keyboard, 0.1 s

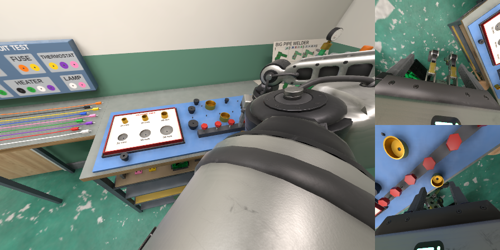R 247 359 349, 0 100 0, 98 0 -21, 57. L -338 157 2, 0 100 0, 60 0 80, 110. Base. Head -53 46. Camera 1214, 0 72 70, 100 0 0

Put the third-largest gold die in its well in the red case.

R> a1 f9 s1
